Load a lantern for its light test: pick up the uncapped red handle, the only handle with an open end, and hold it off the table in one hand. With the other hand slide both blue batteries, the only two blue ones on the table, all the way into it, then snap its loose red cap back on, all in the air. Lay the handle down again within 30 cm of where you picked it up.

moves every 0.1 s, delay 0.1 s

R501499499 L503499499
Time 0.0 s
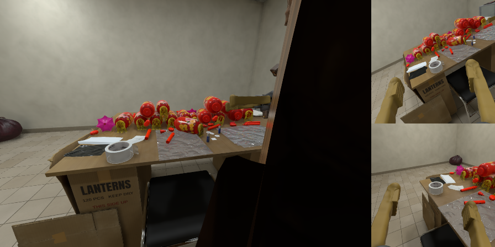C519 R531518343403511520522531593100e565441336 L433503256513515598599507486100e412468131 E442518

R502502499 L503501499
R502509499e496507500 L503508500e496515506
R502519499e496517500 L503518500e495524507
R501527499e497525500 L503526500e495533507
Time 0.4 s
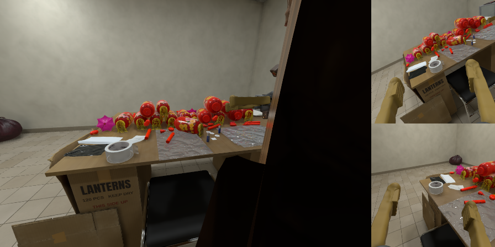C519 R531519343403511520522530593100e565442336 L433504256513515598599507486100e411468131 E442518

R501531499e498528501 L502530499e495536506
R501529499e497526501 L502528499e496535506
R502525499e495523500 L502524499e496531506
R502518499e492517497 L503516500e497525505
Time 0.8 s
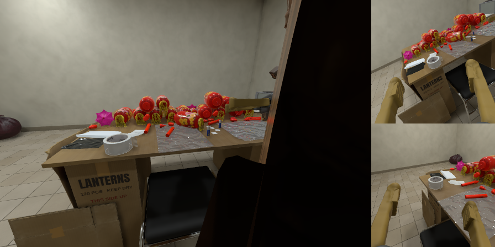C518 R534514341402511519522530593100e569436335 L436499254513515598599507486100e414463130 E442518

R502509499
hold
L503499499
hold
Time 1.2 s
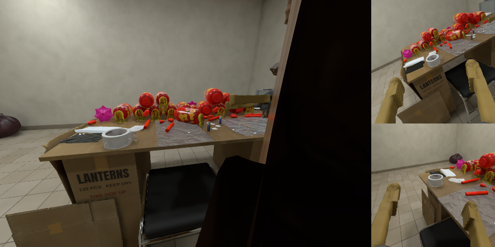C519 R529516339402511519522530593100e562440332 L430501252513515598599507486100e409467127 E442518

hold
hold
E558500
hold
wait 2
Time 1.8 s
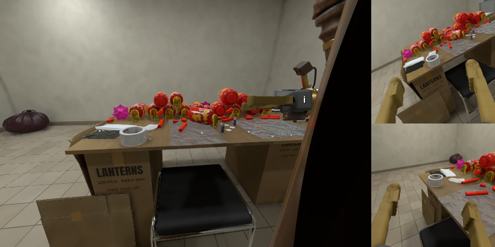C519 R541512335405511530532530590100e573436324 L433497260524515596597507475100e398463138 E451518

hold
hold
hold
L501500502499500500500
L497503509498499498500
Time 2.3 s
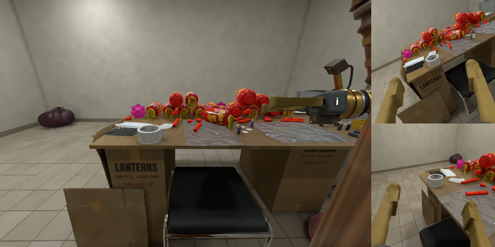C518 R556510335409511539540530586100e587434322 L442495271533515593594507466100e396461153 E454518

L492508520495499496500e492512525
L488513532493498492500e490521536
L486514543491498488500e489528544
L488513551491498482500e490537550
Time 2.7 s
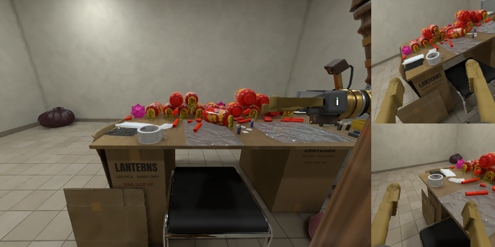C518 R556510335409511539540530586100e587434322 L439498276532518593594502467100e394462158 E454518

L491508556493499477500e492543552
L493503556495499473500e497548551
L494499551497499472500
L495496543499499473500
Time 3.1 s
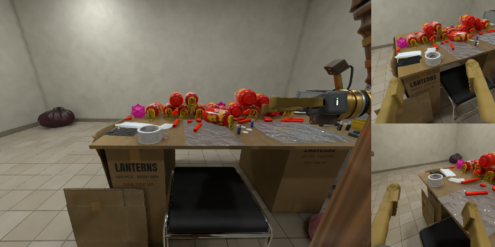C518 R556511335409511539541530586100e587434322 L436502294536519591592477469100e392473173 E454518

L496495532500498478500
L497495521501498484500
hold
hold
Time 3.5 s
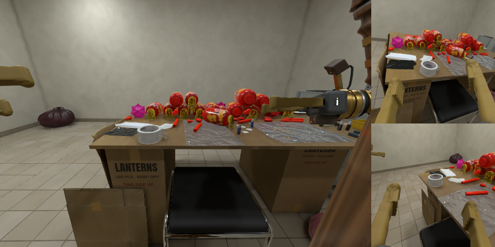C518 R556510335409511539541530586100e587434322 L434501307539511592583452471100e393485183 E454518

hold
hold
hold
L501499499
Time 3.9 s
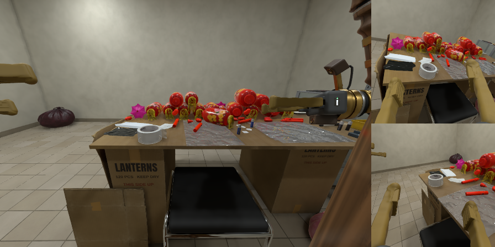C518 R556511335409511539540530586100e587434322 L434501308538509592582450471100e393487183 E454518

L501498499
L502498498
hold
hold
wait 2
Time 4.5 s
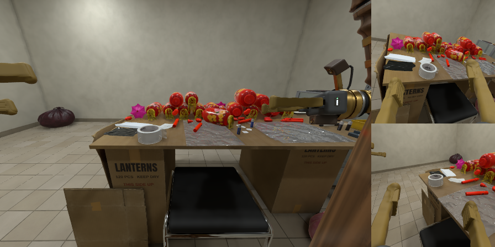C518 R556511335409511539540530586100e587434322 L434501308538509592582450471100e393486183 E454518

R496503514498505498492
R491506530495509496484
R485508546492514493500
R483509554491517492494
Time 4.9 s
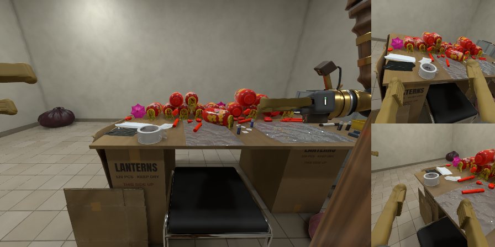C518 R554512341411514544546532583084e586433322 L434501308538509592582450471100e393486183 E454518

R482510557490519491500
R482511557489520491493
R481511555489520490500e463485500
R481510553489520490494e459487501
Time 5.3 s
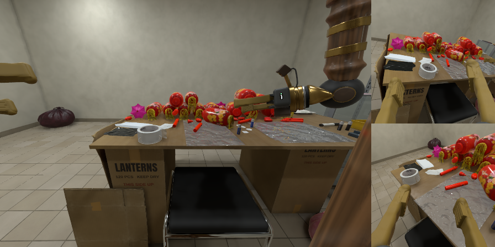C518 R548516360424528558565535568071e579427321 L434501308538509592582450471100e393486183 E454518

R481510549489520490500e456490502
R481510546489520490493
R480511542489520490500
R480510538490520490492
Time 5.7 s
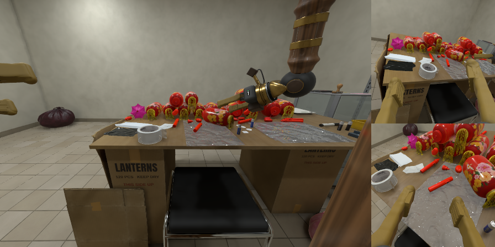C518 R541520377442544569581534547059e567423320 L434501308538509592582450471100e393486183 E454518

R479511534490520490500
R479511529489520490492
R478511524489520491500
R478510519489520491492e425512492
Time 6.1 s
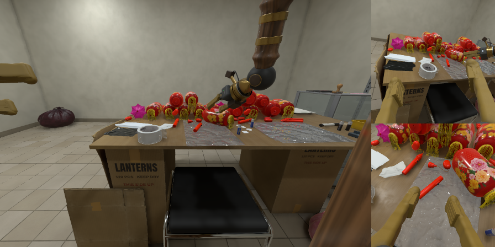C518 R534524389464558573593529524043e552421320 L434501308538509592582450471100e393486183 E454518

R477510512489520491500e419517488
R476510506490519490500e418521483
R476510500490519490500e423524480
R476511496490519490500e433527480
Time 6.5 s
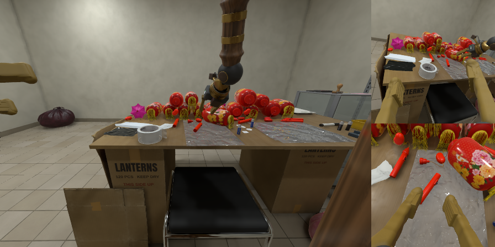C518 R527527394486570571598520499035e530423315 L434501308538509592582450471100e393486183 E454518

R476511494490519491500e443529482
R476512494490519491500
R479518498490518491500
R483525503491516492500
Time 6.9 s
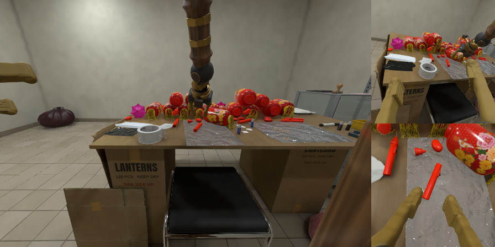C518 R518531393509578562597508476035e511429308 L434500308538509592582450471100e393486183 E454518

R492531508494511494500e489542522
R500530511e497539525
R504521509
hold
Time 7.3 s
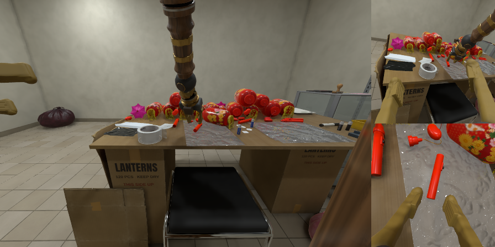C518 R515541396521581555593500464035e505439311 L434501308538509592582450471100e393486183 E454518

hold
hold
hold
hold
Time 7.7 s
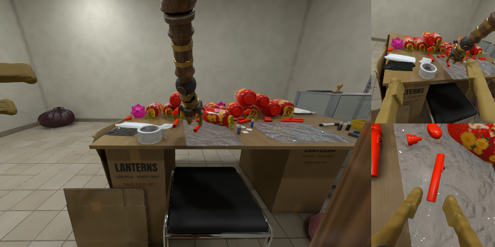C518 R516543396521581555593500464035e505441312 L434501308538509592582450471100e393486183 E454518

hold
R502499498
hold
hold
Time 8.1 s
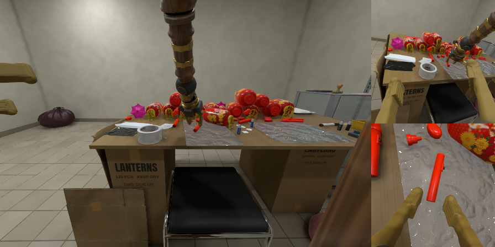C518 R516543396521581555593500464035e505441312 L434501308538509592582450471100e393486183 E454518

R501499498
hold
hold
R503507504500501500497
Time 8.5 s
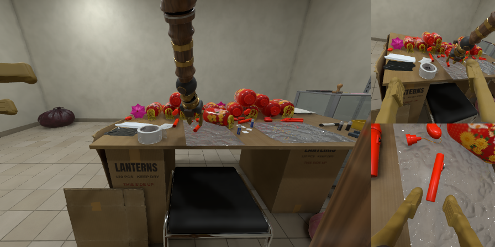C518 R516543396521581555593500464035e505441312 L434501308538509592582450471100e393486183 E454518

R504515509500501500496
R505521511e509528523
R504519509
R504515506
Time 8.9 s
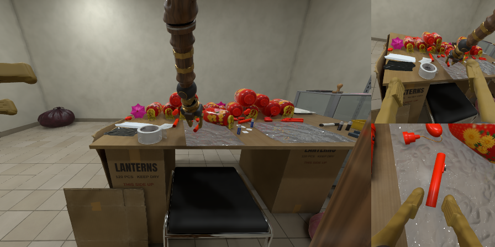C518 R517548399522581554593500463031e506445315 L434501308538509592582450471100e393486183 E454518

R503512503
hold
hold
hold
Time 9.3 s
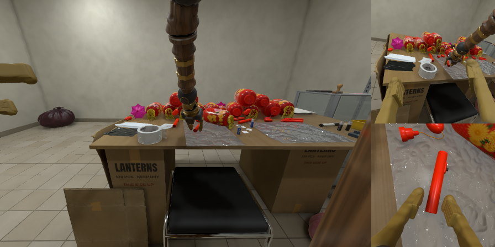C518 R517552401522581555593500463031e507449318 L434501308538509592582450471100e393486183 E454518

hold
R501500498500500500477
hold
hold
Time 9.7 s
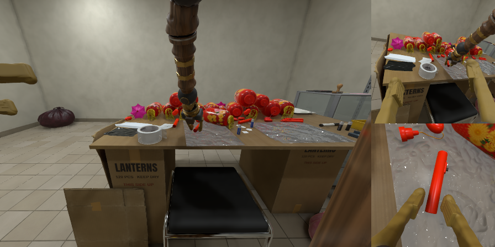C518 R517552401522581555593500463021e507449318 L434501308538509592582450471100e393487183 E454518

hold
hold
hold
R500490497 L502499502500500497495
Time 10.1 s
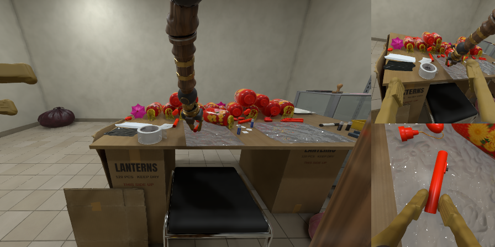C518 R517552401522581555593500463018e507449318 L434501308538509592582450471100e393487183 E454518

R498473494500499501500e513484503 L505501508499501492500
R492460487501498505500e516468496 L508502515497501486488
R484455479501496511500e516461490 L510503521496501482500
R476461473502493517500 L511504524495501479494
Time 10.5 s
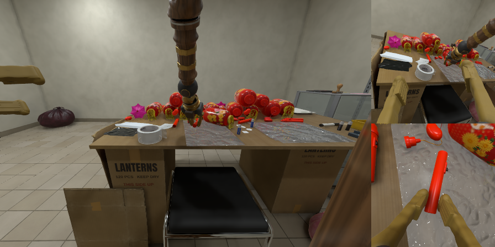C518 R516543399519581555593503464018e509443316 L435501311540507591576441471088e394489186 E454518

R471468470502492520500 L511505525495501478500
R469475469502491522500 L511505525496501478493
R469478469502491523500 L511504525496501477500
R468479469502490524500 L511504525496501477493
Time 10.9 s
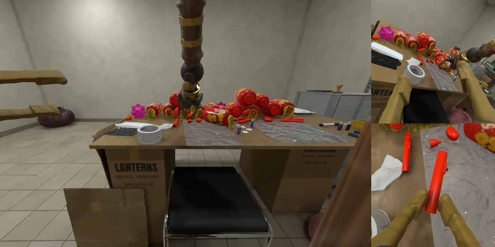C518 R506532390496581558593525472018e511429308 L438503320543502590558423474075e397496194 E454518

R468479468502490524500 L511504525495501477500
R468479468502490524500 L511505524495501478493
R468479468503490524500 L511505524495501478500
R468478468503490524500 L511504525495501478493
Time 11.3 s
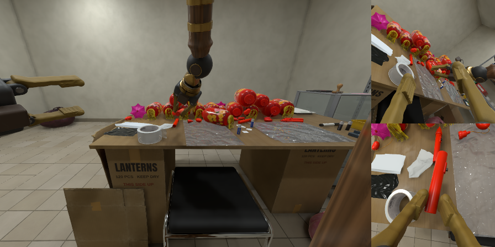C518 R496525380468574559585550483018e514421303 L442505329544495590535409478061e402502203 E454518

R469478468503490524500 L511505525495501478500
R469477469502491524500 L511504525496501477493
R469477469502491524500 L511505524496501477500
R469476469502490524500e507504512 L511505524495501477493
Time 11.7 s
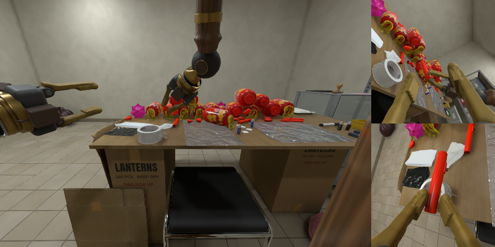C518 R485518370444561556570571493018e519417301 L445506338543489589510402483048e408508211 E454518

R470476469503490525500 L511505524495501478500
R470476468503490525500 L514503527495501479494
R471477468503490524500 L519501530496501479500
R473478471503491522500 L524498531496501483500
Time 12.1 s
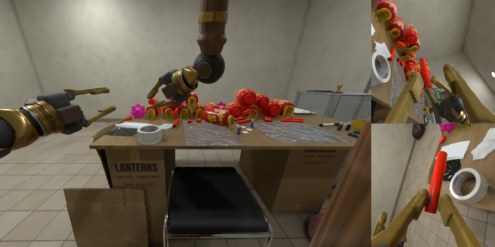C518 R474511359424540551548588502018e522416303 L449508347541483589484402489035e416511219 E454518

R478481475502492519500e497515516 L527494528e536497536
R484486481502495514500 L524493520e529495529
R492492489501497508500 L516495510e519496519
L507498502500499499500e511495512
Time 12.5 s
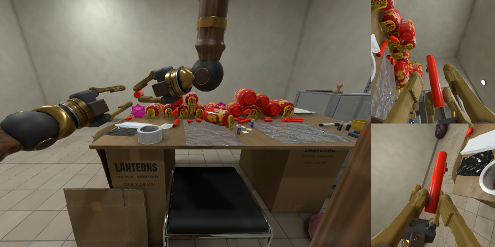C518 R467505352414523545529595508018e524418307 L456507356540481589473404492035e426512229 E454518

R500498498 Le506495508
L502499498
hold
hold
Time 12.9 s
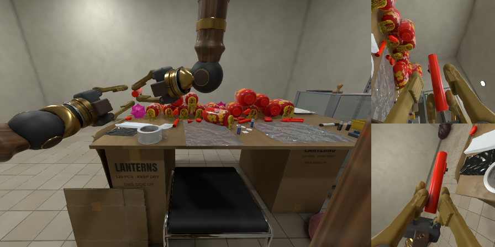C518 R466504351413521545527596508018e524419307 L457507357539480590472404491035e428512230 E454518

L509495504499499501500
L516493509498499501500
L521491510
L518494507
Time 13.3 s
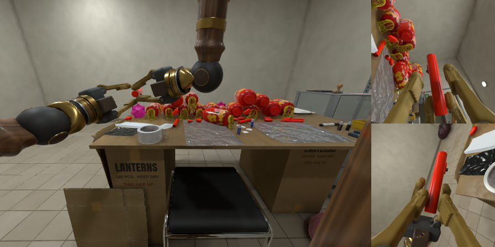C518 R466504351413521545528596508018e524418307 L460505359539482590473404492035e429511232 E454518

L512495502500499500500
hold
L504499498
hold
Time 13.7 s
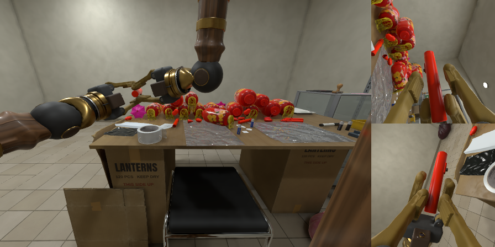C518 R466504351413521545528596508018e524418307 L463504361538482591473404492035e432510234 E454518

hold
L502499497499500500473
hold
L502499497
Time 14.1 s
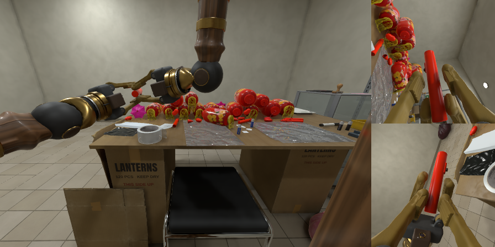C518 R466504351413521545528596508018e524418307 L463504360538482591473404493023e432510234 E454518

hold
hold
hold
R501500499500500500518
hold
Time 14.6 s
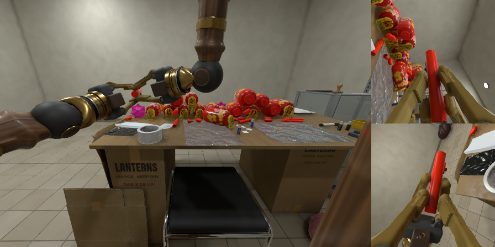C518 R466504351413521545528596508017e524418307 L463504360538483591473404493018e431510234 E454518

hold
R501499499
R509497499
R525494500
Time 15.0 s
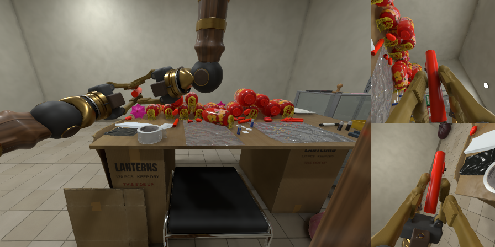C518 R466504351413521545528596508035e524418307 L463504360538483591473404493018e431510234 E454518

R542494504503499497500
R556498511506499492500e518498509
R561504518508498488500e513502509 L506499496502500502500
R563510523510498484500e507506510 L512498493506500506500
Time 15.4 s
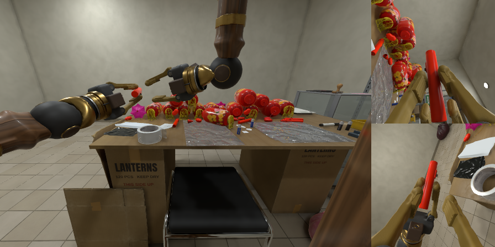C518 R480503353414524545532594512035e530416309 L463504360538483591473404493018e431510234 E454518

R563514527512498483500e504510513 L521497489509500511500
R564516528513498482500e502513516 L528495486512501514500
R564516528513498481500e501516517 L531494484514501516500
R564516527513498480500e500517518 L532494483515501517500
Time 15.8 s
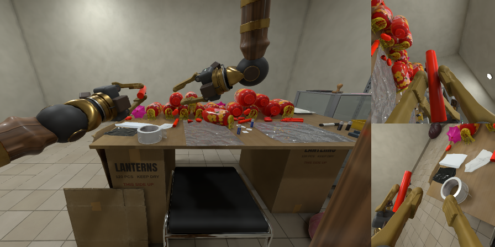C518 R500508362418534547549584525035e535417311 L469503357541478589485403483018e433514233 E454518

R565516525513499480500e500518518 L532495483515501518500
R565516523513499480500e500520519 L532494482515501518500
R565517520513499480500e501522520 L532495483515501517500
R565517518513498480500e502523520 L532495483515501517500
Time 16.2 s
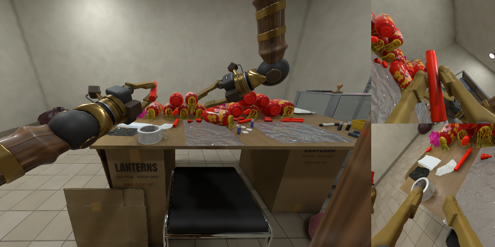C518 R522513370426544551565566537035e537421317 L480502352547472584504406466018e436519231 E454518

R565516515513498480500e504524520 L533495483515501517500
R565516513513498480500e505524519 L533495483515501518500
R564516510513498480500e506525519 L533494483515501518500
R564516508514498480500e508525519 L532495483515501518500
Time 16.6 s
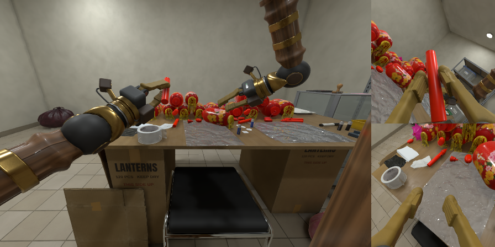C518 R543519376436552556577544547035e541427323 L490500347553468578522416451018e440523230 E454518

R563516506514498481500e510527519 L532495482515501517500
R563516506514499480500 L532495482515501517500
R557520509513499481500 L532495483515501517500
R548526515511499483500 L532496483514501517500
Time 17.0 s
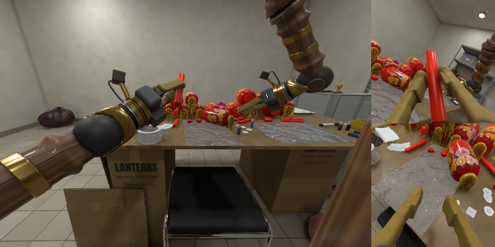C518 R563525378447556563583517554035e547436329 L501499342560466572537432437018e442525230 E454518

R531529519509499487500 L529496484513500516500
R512529521e499528512 L525496487511500514500
R499522517 L518497490508500510500
R495513511
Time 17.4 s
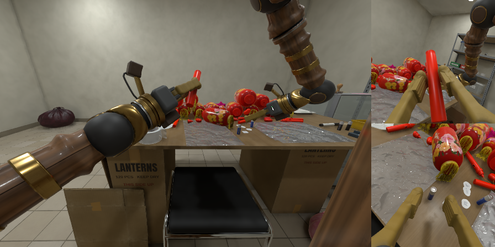C518 R573534385454557568583501556035e553445334 L510498337566467567547449428018e443525230 E454518

L505499497502501502500
L502499498
hold
hold
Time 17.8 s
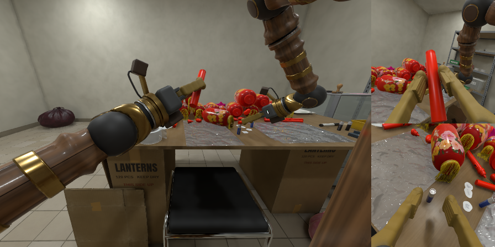C518 R572537387454557568583500555035e553448335 L511498336568467566548452426018e443524231 E454518

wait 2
R496507506
R491514512500500499500
R489519517
R489518516
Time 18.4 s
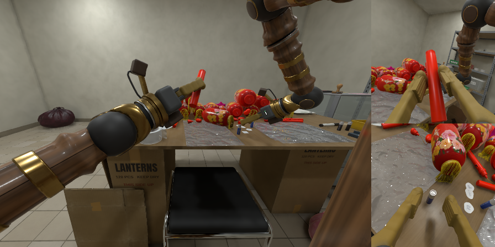C518 R571539388454557568583500555035e552449336 L511498336568467566548452426018e443524231 E454518

R491515513
R493512510
hold
R499503502
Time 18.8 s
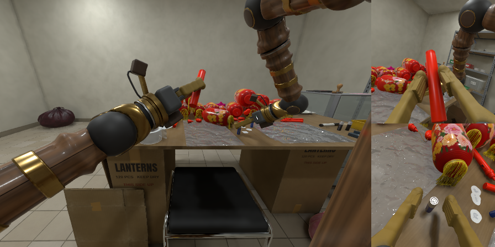C518 R567544394455557568583500555035e552453337 L511498336568467566548452427018e443524231 E454518

hold
hold
hold
R501499499500500500471
hold
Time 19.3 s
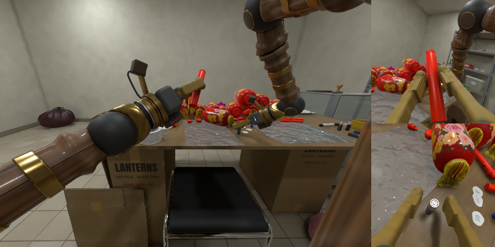C518 R566545394455557568583500555035e552453337 L511498336568467566548452426018e443524231 E454518

hold
hold
hold
hold
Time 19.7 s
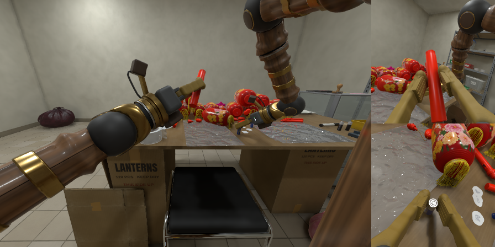C518 R567545394455557568583500555012e552453337 L511498336568467566548452426018e443524231 E454518

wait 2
R501491497e489497498
R503475494e486488495
R499459488497498501500e481474489
R490448483494494502500e477464484
R479446478490491504500e474461480
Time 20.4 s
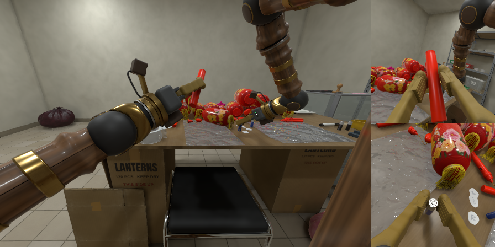C518 R567539393455558568583500556012e550449336 L511498336568467566548452426018e443524231 E454518

R469448475487488506500e472463478
R462451473485486507500e471469478
R459453472483484507500
R458454472483484507500
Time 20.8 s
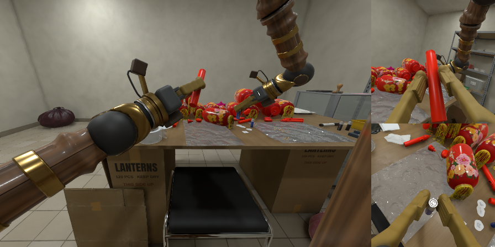C518 R558522386444563554576512564012e543435328 L511498336568467566548452426018e443524231 E454518

R458454472483484507500e475479478
R459453471483484507500e477482479
R459453471483484507500e478485480
R459453471482484507500e481487481
